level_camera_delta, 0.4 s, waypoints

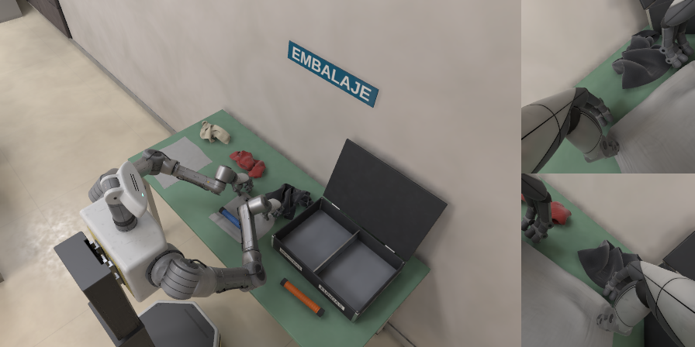R 88 1575 1128, 0 100 0, 70 0 71, 36, tips 14 25 134, 25 77 135, 7 77 135, -11 77 131. L -52 1575 1277, -1 100 0, -78 0 -63, 36, tips 14 -25 134, 25 -77 135, 7 -77 135, -11 -77 131. Base. Camera 1603, 2 75 67, 100 -2 0

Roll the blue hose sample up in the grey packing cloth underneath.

R477470494500500500511t499493500i500508500m500508500r500508500 L483472500500500500505t500502500i500498500m500497500r500498500 B500500500
